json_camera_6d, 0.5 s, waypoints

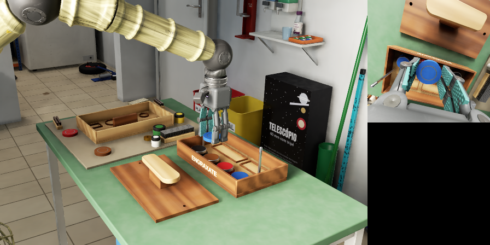R 85 31 1244, -2 93 37, -53 -32 78, 53. Camera 633, 0 -93 -37
{"arm": {"position": [0.085, 0.031, 1.244], "rotation": [-0.847, 0.181, -0.499, -0.531, -0.322, 0.784], "gripper": 0.053}}

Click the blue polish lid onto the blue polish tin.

{"arm": {"position": [0.161, 0.041, 1.188], "rotation": [-0.847, 0.185, -0.498, -0.531, -0.315, 0.786], "gripper": 0.043}}
